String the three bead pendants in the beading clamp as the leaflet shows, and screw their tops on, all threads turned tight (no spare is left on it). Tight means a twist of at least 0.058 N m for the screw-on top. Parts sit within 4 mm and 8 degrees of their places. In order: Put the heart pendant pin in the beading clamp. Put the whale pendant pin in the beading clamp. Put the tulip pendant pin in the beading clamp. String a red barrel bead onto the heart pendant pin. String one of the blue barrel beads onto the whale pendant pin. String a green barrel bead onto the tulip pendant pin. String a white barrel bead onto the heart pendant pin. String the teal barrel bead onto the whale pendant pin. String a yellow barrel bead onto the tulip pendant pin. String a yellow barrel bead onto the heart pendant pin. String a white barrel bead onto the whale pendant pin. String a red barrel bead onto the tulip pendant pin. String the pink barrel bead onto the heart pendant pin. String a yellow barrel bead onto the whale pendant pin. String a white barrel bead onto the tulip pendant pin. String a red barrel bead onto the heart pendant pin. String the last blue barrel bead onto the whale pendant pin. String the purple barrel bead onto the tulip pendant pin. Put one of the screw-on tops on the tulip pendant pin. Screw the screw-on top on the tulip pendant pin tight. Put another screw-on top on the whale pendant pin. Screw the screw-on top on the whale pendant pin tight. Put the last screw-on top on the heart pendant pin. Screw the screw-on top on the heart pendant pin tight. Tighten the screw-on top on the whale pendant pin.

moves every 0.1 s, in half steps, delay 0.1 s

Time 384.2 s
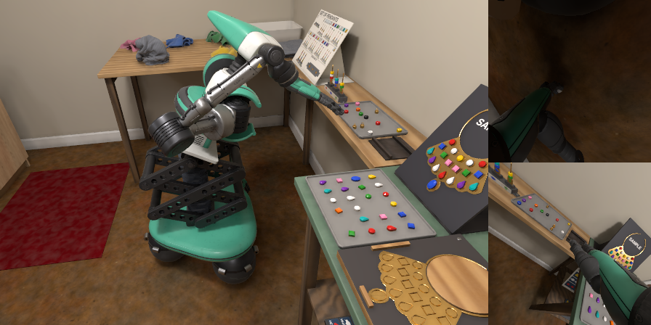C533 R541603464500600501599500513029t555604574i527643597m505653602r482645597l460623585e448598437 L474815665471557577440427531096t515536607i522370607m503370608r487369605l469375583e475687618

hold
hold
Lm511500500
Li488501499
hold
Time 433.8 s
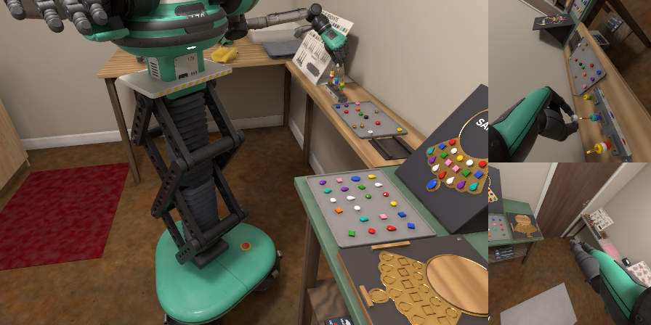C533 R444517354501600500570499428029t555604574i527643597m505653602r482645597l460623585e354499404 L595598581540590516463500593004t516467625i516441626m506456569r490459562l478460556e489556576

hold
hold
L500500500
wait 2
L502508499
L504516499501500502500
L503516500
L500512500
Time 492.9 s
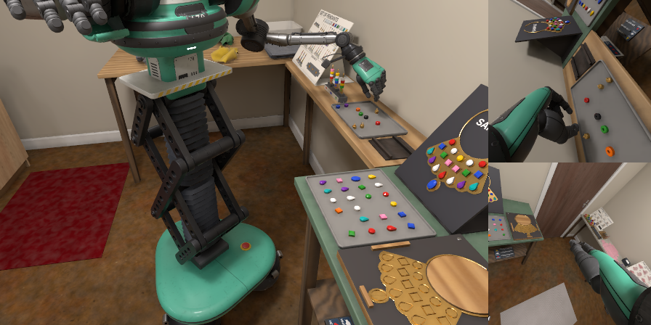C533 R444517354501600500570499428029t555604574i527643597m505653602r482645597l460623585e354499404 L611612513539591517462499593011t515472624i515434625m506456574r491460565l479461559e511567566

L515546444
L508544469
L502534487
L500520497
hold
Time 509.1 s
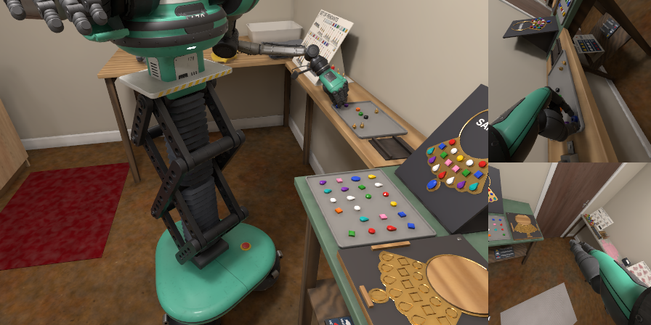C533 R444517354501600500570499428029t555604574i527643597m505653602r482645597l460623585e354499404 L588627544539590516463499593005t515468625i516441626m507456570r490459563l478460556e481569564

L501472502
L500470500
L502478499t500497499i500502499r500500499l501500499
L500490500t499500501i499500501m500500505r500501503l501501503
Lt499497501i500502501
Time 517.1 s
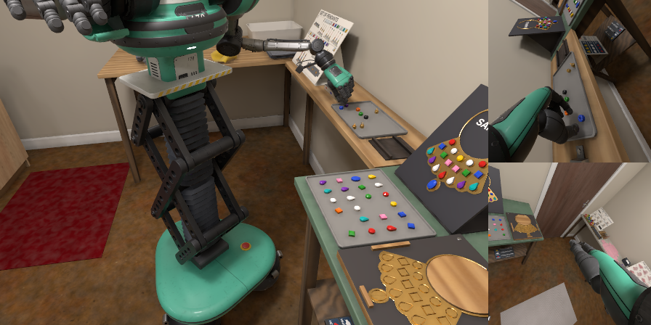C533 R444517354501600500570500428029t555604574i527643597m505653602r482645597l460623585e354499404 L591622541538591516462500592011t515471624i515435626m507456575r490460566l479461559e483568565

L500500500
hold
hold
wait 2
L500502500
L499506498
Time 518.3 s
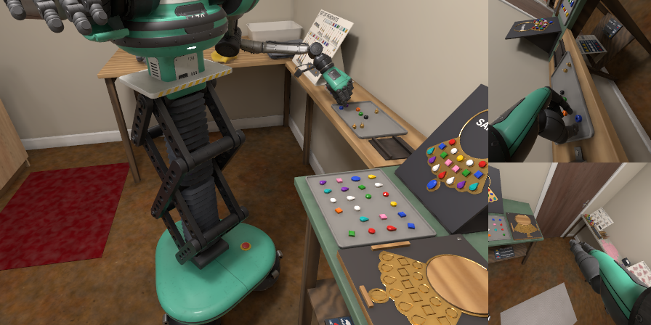C533 R444517354501600500570499428029t555604574i527643597m505653602r482645597l460623585e354499404 L591625541540590516463500593011t515471624i515435626m507456575r490460566l479461559e483568565

L500510500
L500510500
L500508500
L500508500
L500508500
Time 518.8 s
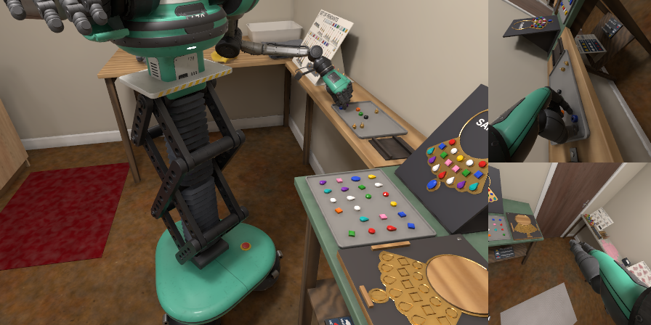C533 R444517354501600500570499428029t555604574i527643597m505653602r482645597l460623585e354499404 L591628541539591516462500593011t515471624i515435625m507456575r490460566l479461559e484569564

L500506500
L500500500
hold
Li500499500
hold
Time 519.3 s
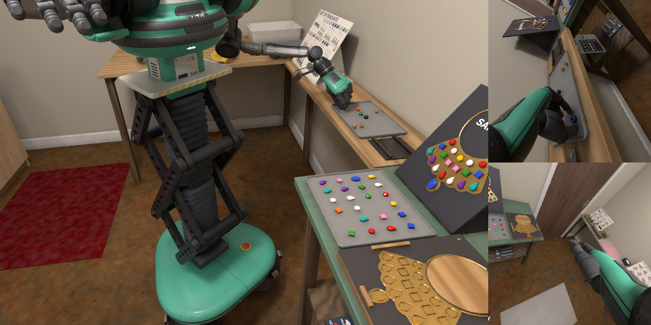C533 R444517354501600500570499428029t555604574i527643597m505653602r482645597l460623585e354499404 L591628541539591516462500593011t514472624i515435625m507456575r490460566l479461559e484569564

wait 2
L500500500503500500500i500499500
L501500502503502500500t501497500i500502500
L501502502t500495500i500504500
hold
Lt500495500i501505500
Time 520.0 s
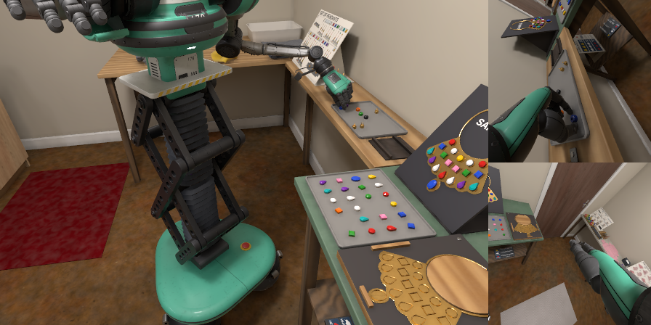C533 R444517354501600500570499428029t555604574i527643597m505653602r482645597l460623585e354499404 L591628541539590517463499593007t515468624i515436626m507456575r490460566l479461559e484569564

Lt500496500i501506500
Lt500496500i501506500
Lt500498499i500504499m500500499
Lt501497498i501504498m500500497r500500498l500500498
Lr500500497
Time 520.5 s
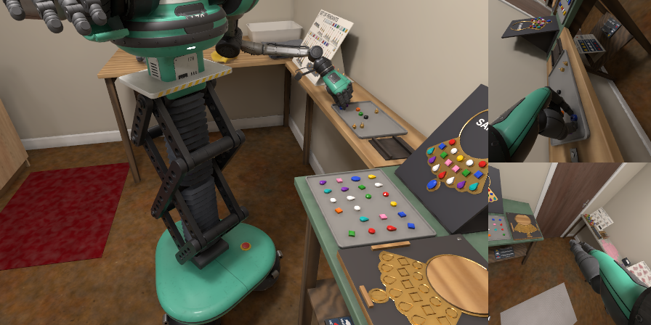C533 R444517354501600500570499428029t555604574i527643597m505653602r482645597l460623585e354499404 L591628541540590517463499593004t515466624i515438626m507456574r490460566l479461559e484569564

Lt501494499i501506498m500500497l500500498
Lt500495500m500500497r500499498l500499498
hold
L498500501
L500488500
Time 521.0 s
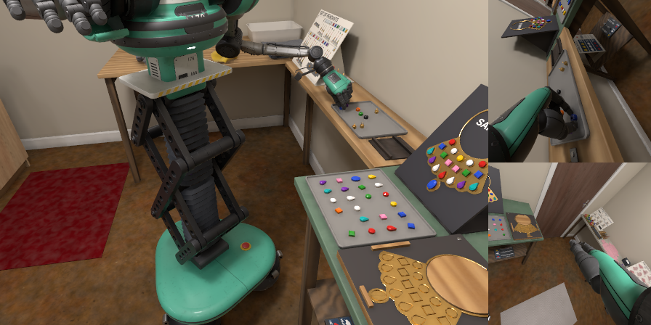C533 R444517354501600500570499428029t555604574i527643597m505653602r482645597l460623585e354499404 L591628541539590517463499593004t515465625i515438625m507456570r490459562l478460556e484569564

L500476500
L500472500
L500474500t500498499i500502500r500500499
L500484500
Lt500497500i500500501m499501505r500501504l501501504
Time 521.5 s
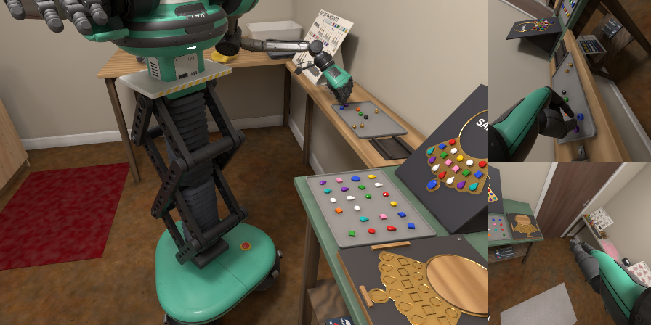C533 R444517354501600500570499428029t555604574i527643597m505653602r482645597l460623585e354499404 L591622541539590517463499593000t515461624i516444624m507456569r490459562l478460556e483567566

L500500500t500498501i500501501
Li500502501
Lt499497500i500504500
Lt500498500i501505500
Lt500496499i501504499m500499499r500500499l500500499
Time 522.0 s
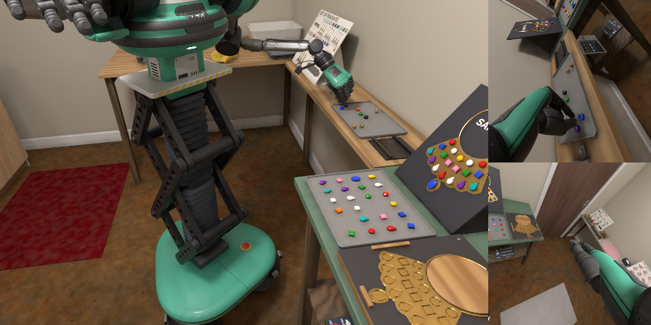C533 R444517354501600500570499428029t555604574i527643597m505653602r482645597l460623585e354499404 L591622541539590517463499593000t515459625i516446626m506457574r490460566l479461560e483567566

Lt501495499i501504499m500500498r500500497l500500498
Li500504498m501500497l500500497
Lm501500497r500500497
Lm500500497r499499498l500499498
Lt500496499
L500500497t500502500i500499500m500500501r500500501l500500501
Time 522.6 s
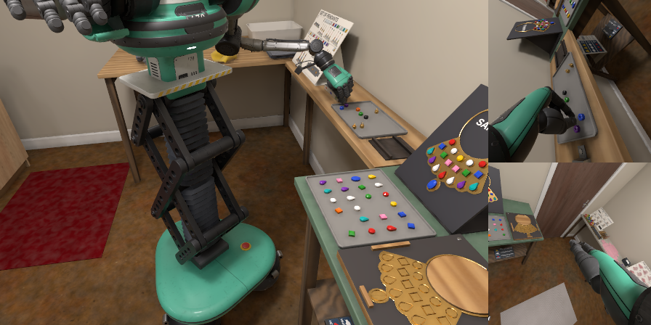C533 R444517354501600500570499428029t555604574i527643597m505653602r482645597l460623585e354499404 L591622541539590517463499593000t515458625i516446626m506457570r490459562l479460556e483567566

L502502496t500510500i499492500m500500502r500500502
L502500496t500514500i499489500m500501503
Li499490500m500500502r500500502l500500502
Lm500500502r500500502
hold
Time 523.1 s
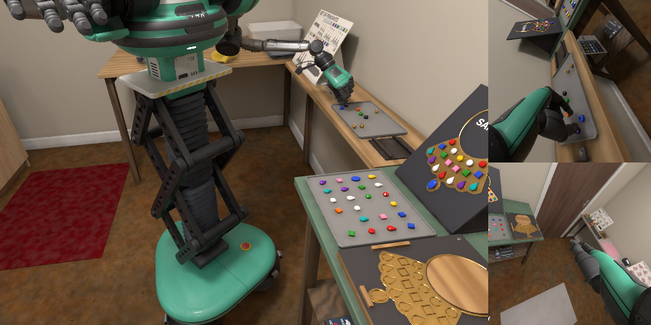C533 R444517354501600500570499428029t555604574i527643597m505653602r482645597l460623585e354499404 L591622540539590517463499593010t515471625i515435626m506457573r490460565l478461559e484567566

Lr500500501
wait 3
L500504500
L500508500497500500500
L500510500
L500510500
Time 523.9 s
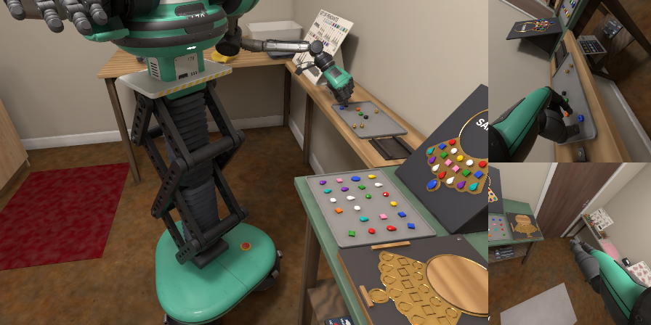C533 R444517354501600500570499428029t555604574i527643597m505653602r482645597l460623585e354499404 L591623540539591516463500593011t515472625i515435626m506457574r490460566l478460559e484568565

L500512500
L500512500500498500500
L500510500
L500510500
L502508499
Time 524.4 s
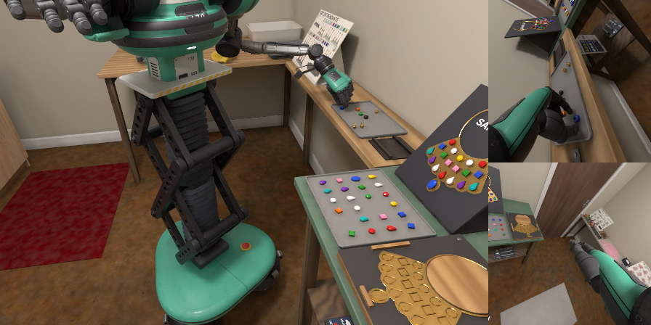C533 R444517354501600500570499428029t555604574i527643597m505653602r482645597l460623585e354499404 L591626540539591516462500593011t515472625i515435626m506457574r490460566l478460559e484569564

L502508499
L500508500
L500508500
L500500500
hold
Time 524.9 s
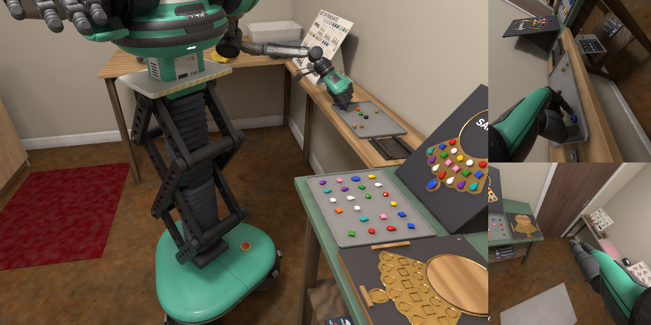C533 R444517354501600500570499428029t555604574i527643597m505653602r482645597l460623585e354499404 L591628540539590516462500593011t515472625i515435625m506457574r490460566l478460559e484569564

hold
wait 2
Lt501500499
hold
L500500503
L500502503502502499500t500498500i500503500
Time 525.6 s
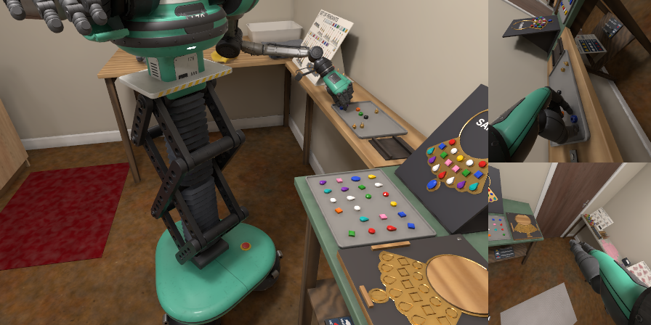C533 R444517354501600500570499428029t555604574i527643597m505653602r482645597l460623585e354499404 L591628540539591516462500593011t515472624i515435625m506457574r490460566l478460559e484569564

Lt499497501i500505500
Li500505500
Lt500496500i501506500
Lt500494500i501507500
Lt500494500i501507500
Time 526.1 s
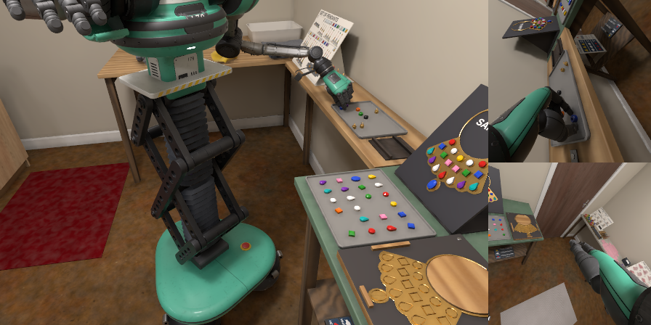C533 R444517354501600500570499428029t555604574i527643597m505653602r482645597l460623585e354499404 L591628540540590516463500593006t515468625i515439626m506457574r490460566l478460559e484569564

Lt500498499i501505498
Lt500497498i501506497m500500498r500500499l501500499
Lm500500497r500500497l501500498
Lt501496499i501505499
Lm500500497r500500497l500500498
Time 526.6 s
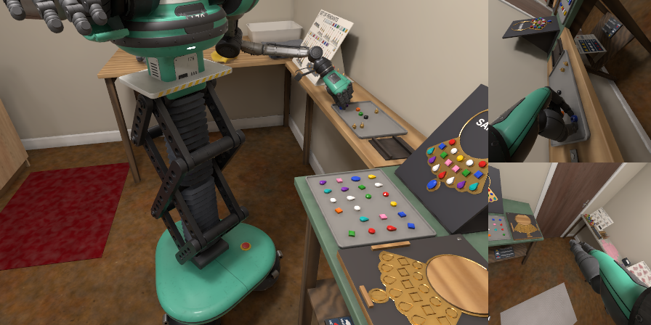C533 R444517354501600500570500428029t555604574i527643597m505653602r482645597l460623585e354499404 L591628540540590516463500593005t515468624i516441625m506457572r490460564l479460558e484569564

hold
L500500500
L500490500
L500478500
L500470500
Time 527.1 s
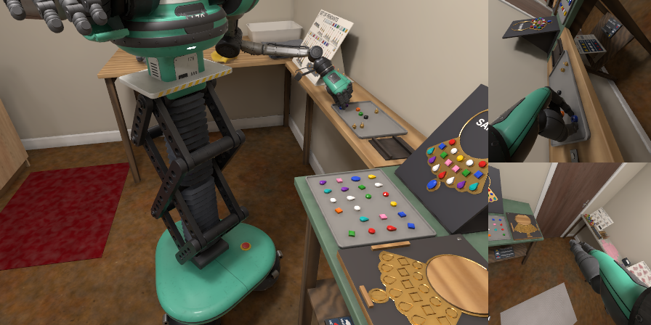C533 R444517354501600500570500428029t555604574i527643597m505653602r482645597l460623585e354499404 L591627540540590516463500593005t515468625i516441626m506456570r490460562l479460557e484568565

L500472500
L500484500
L500494500
hold
hold
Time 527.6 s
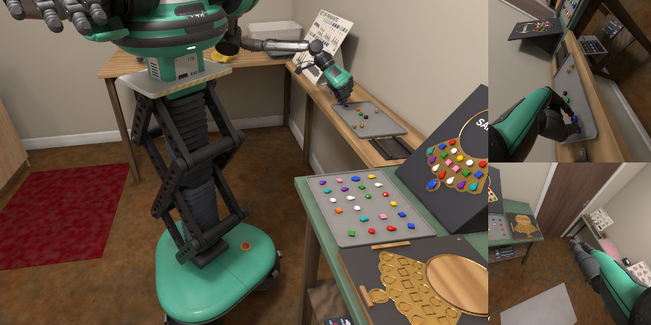C533 R444517354501600500570500428029t555604574i527643597m505653602r482645597l460623585e354499404 L591622540540590516463500593005t515468625i516441626m506456570r490460562l479460557e483567566

L504484510
L504468520
L506452532
L506442540
L508438543500498503500
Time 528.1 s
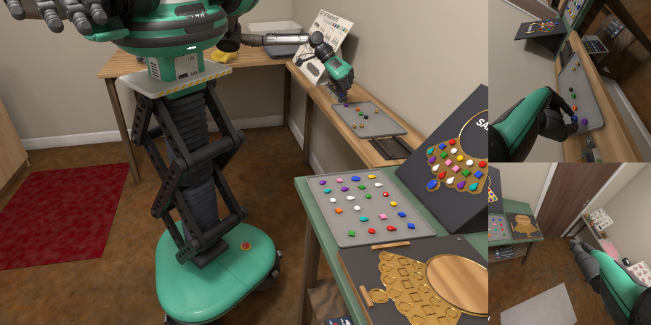C533 R444517354501600500570500428029t555604574i527643597m505653602r482645597l460623585e354499404 L592612547540590516463500593005t515468625i516441626m506456570r490460562l479460557e484564569

L508438543
L510440545
L508448549
L506464553
L505478554
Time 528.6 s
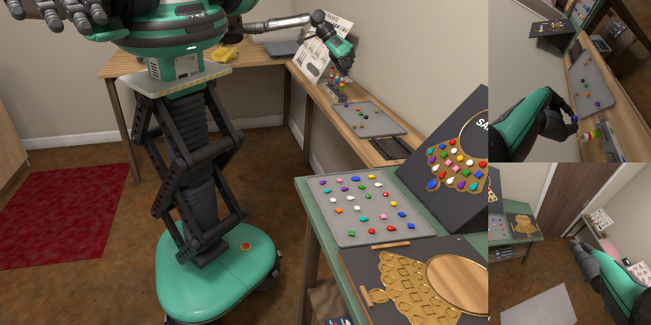C533 R444517354501600500570500428029t555604574i527643597m505653602r482645597l460623585e354499404 L594598559539591516462500593005t515468625i516441626m506456570r490460562l479460557e486558574

L502490560
L503498564
L503500564
L503502561
L501506547
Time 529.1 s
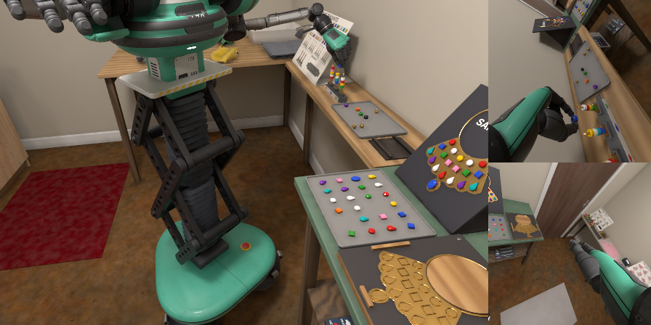C533 R444517354501600500570499428029t555604574i527643597m505653602r482645597l460623585e354499404 L594597576539591516463500593005t515468625i516441626m506456570r490460562l479460557e488556576

L501508531
L499506517
hold
L500500503
hold
Lt502495499i500504499r500499499l500500499
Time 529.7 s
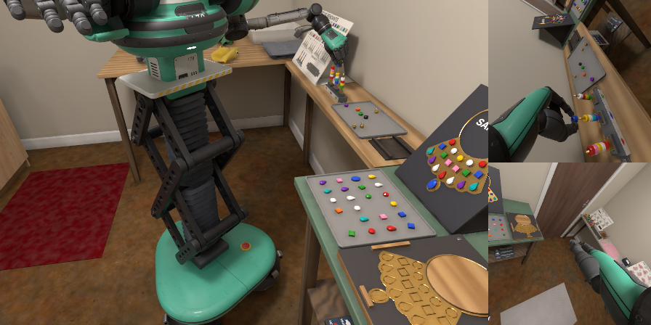C533 R444517354501600500570499428029t555604574i527643597m505653602r482645597l460623585e354499404 L594598581539591516462500593005t515468625i516441626m506456570r490460562l479460557e489556576

hold
hold
hold
hold
L502508499
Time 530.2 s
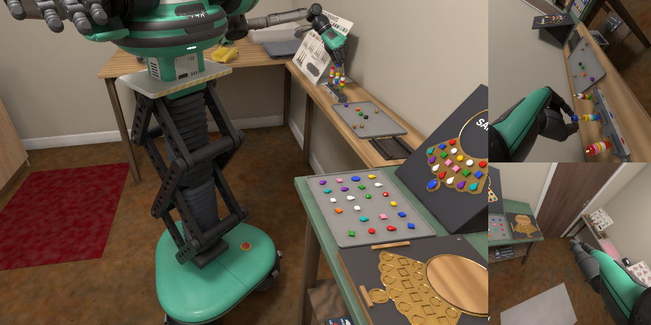C533 R444517354501600500570499428029t555604574i527643597m505653602r482645597l460623585e354499404 L594598581539591516462500593004t517468625i516441626m506456570r490459561l478460556e489556576

L503514497500502497500
L503514497
L502512499500500500500t499496499
hold
L500502500
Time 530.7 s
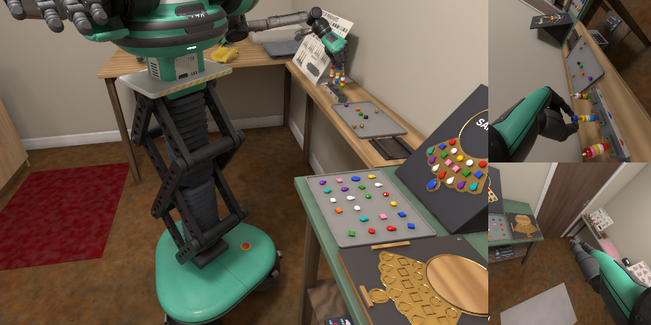C533 R444517354501600500570499428029t555604574i527643597m505653602r482645597l460623585e354499404 L595601580540590516463500593004t516468625i516441626m506456570r490459561l478460556e490558575

hold
hold
hold
L500508500
L500516500
L500516500
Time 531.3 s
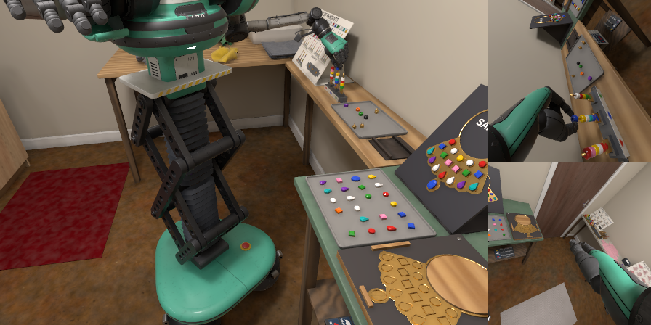C533 R444517354501600500570499428029t555604574i527643597m505653602r482645597l460623585e354499404 L595603581540590516463500593004t515468625i516441626m506456570r490459561l478460556e490558575

L500512500t500497499i500503499
Lt500499500i500501500
Lt500501500i500499500
Lt500501500i500499500
Lt500502500i500498500
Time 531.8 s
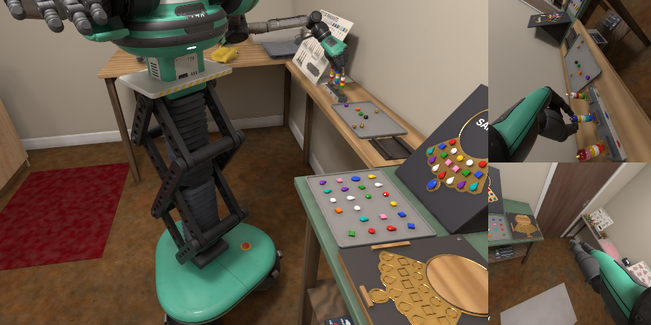C533 R444517354501600500570499428029t555604574i527643597m505653602r482645597l460623585e354499404 L595605581540590516463500593006t515469625i515440626m506456570r490459561l478460556e490559575

Lt500502500i499497500
Lt500505500i499493500m500500501r500500501l500500501
Lt500503500i499495500m500500502r500500502l500500502
Lt500501500i500497499m500500502l501501502
Lm500500502r500500502l500500502
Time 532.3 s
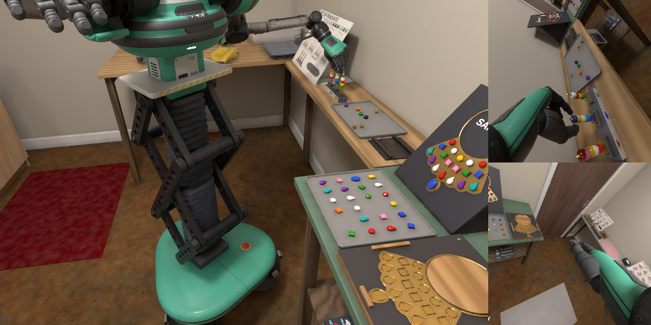C533 R444517354501600500570499428029t555604574i527643597m505653602r482645597l460623585e354499404 L595605581540590516463500593013t515473625i515434626m506456571r490459562l478461557e490559575

Lm500500502r500500502
Lm500500502l500500502
L500496500r500500502
L500476500r500501501
L500458494500498500500r500501501
L502460472500488500500
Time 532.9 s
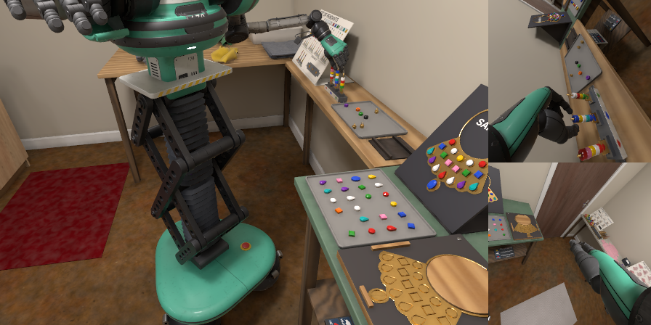C533 R444517354501600500570499428029t555604574i527643597m505653602r482645597l460623585e354499404 L595601580540590516463500593012t515473625i515434625m507456574r490459566l478461560e489557576

L504472449500476500500
L505484429500468500500
L506496418500464500500
L506508418500464500500
L505516427499462498500
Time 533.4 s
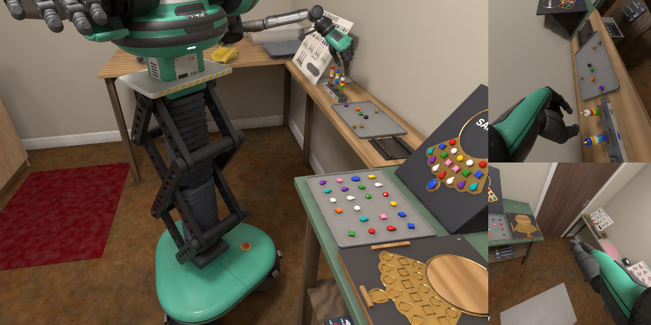C533 R444517354501600500570499428029t555604574i527643597m505653602r482645597l460623585e354499404 L596597564534590526440499580012t515473625i515434625m507456574r490460566l478461560e484560573

L506530439497462500500
L506544452498462501500
L504556459500462500500
L504560462502462499500
L502562466500466500500e504544444
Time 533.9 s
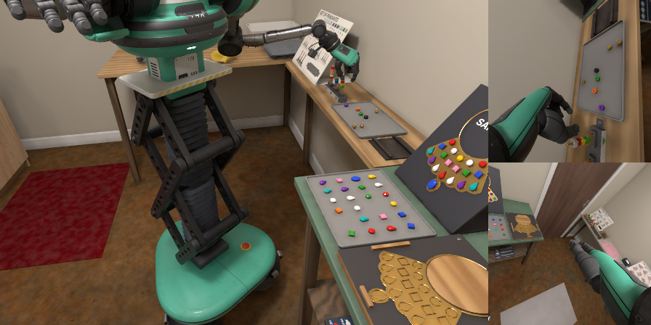C533 R444517354501600500570499428029t555604574i527643597m505653602r482645597l460623585e354499404 L597608551522591536416499554012t515473625i515434625m507456574r490460566l478461560e485572560

L503562473500472500500e505524466
L501554486500484500500e504510486
L500540494e503498503
L499524498e501496507
L500508500e501498504
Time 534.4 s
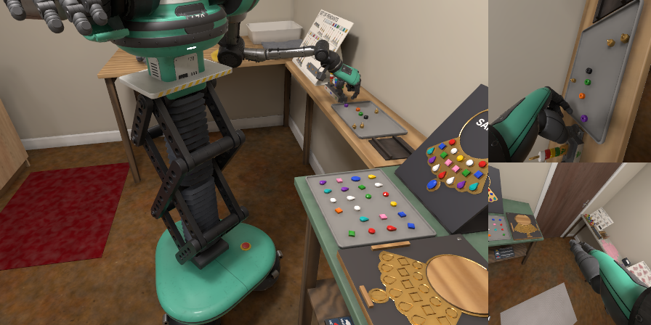C533 R444517354501600500570500428029t555604574i527643597m505653602r482645597l460623585e354499404 L597622546515591539408499539012t515473625i515434625m507456574r490460566l478461560e486575556

hold
L500500500
hold
hold
hold
L500502500
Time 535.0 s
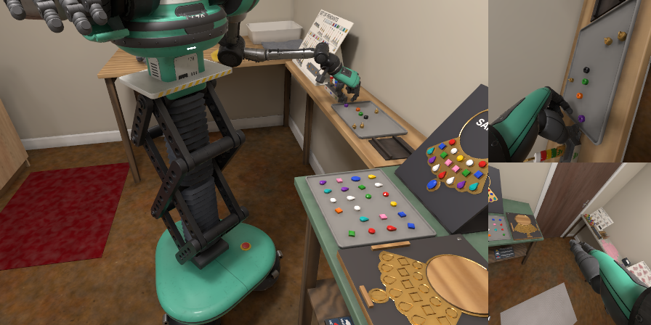C533 R444517354501600500570499428029t555604574i527643597m505653602r482645597l460623585e354499404 L597622546516591539408499539012t515473625i515434625m507456574r490460566l478461560e486575557

L500506500
L499510498
L500512500
L500510500503500500500
L498510501
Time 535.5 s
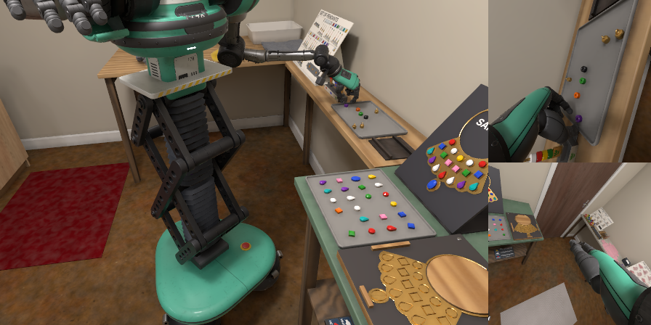C533 R444517354501600500570499428029t555604574i527643597m505653602r482645597l460623585e354499404 L597625546516590540408499539012t515473625i515434625m507456574r490460566l478461560e486576556

L498510501500500500500
L500510500
L500510500
L500508500
L500508500
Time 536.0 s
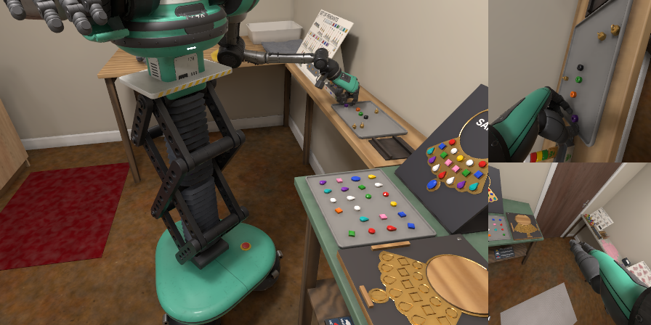C533 R444517354501600500570499428029t555604574i527643597m505653602r482645597l460623585e354499404 L597628546516591540408499539012t515472625i515434625m507456574r490460566l478461560e486576555

L500508500
L500500500
hold
hold
hold
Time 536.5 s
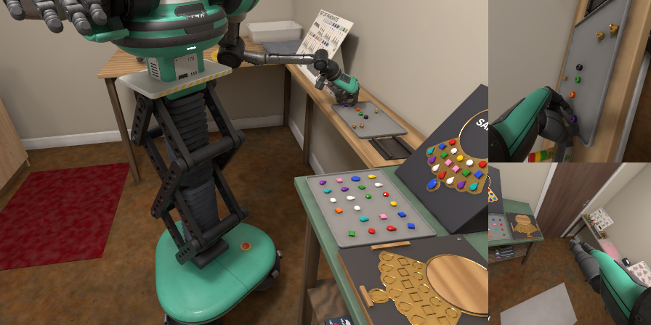C533 R444517354501600500570500428029t555604574i527643597m505653602r482645597l460623585e354499404 L597628546516591540408499539012t515472625i515434625m507456574r490460566l478461560e486576555

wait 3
L501500502t500496499i500502500
Lt500494499i500504500
Lt500494500i500504500
Li500505500
Lt500497500i501505500
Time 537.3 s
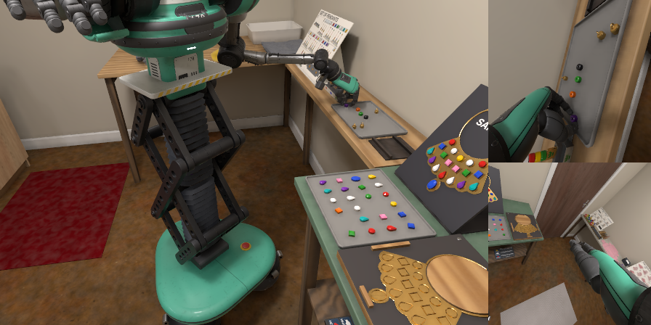C533 R444517354501600500570499428029t555604574i527643597m505653602r482645597l460623585e354499404 L597628546516590540408499539006t515467624i515437625m507456574r490460566l478461560e486576555

Lt500500499i500502500
L498502501t500497499i500504499m500500499r500500499l501500499
Lm500500498r500500498l501499498
Lt501495499m500500497r500500497l501500497
Lm500500497
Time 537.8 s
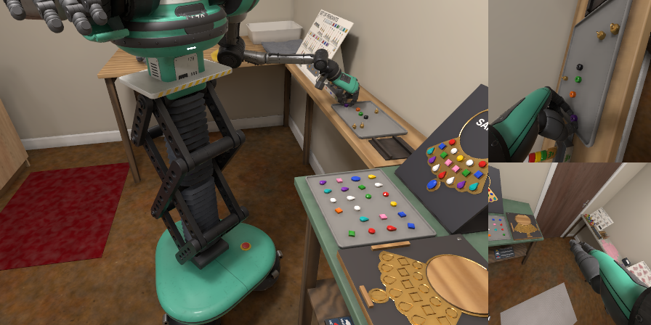C533 R444517354501600500570499428029t555604574i527643597m505653602r482645597l460623585e354499404 L597628546516590540408499539004t515467624i515439626m507456572r490460565l479461558e486576555

Lt500496499r500499498l500500498
Li501505498
L500500500m500500499
L500490500
L500476500
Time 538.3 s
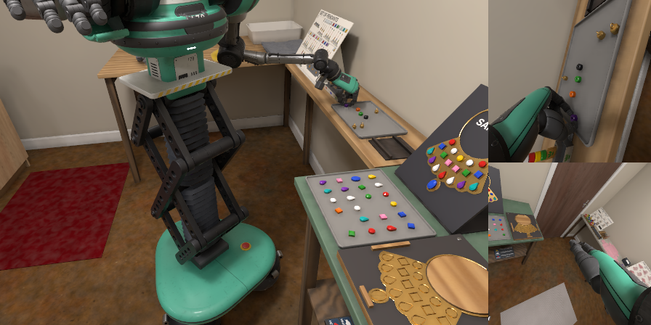C533 R444517354501600500570500428029t555604574i527643597m505653602r482645597l460623585e354499404 L597628546516591540408499539004t515466624i516439625m507456570r490459562l479460556e486576555

L503470500
L500472500
L500482500
hold
hold
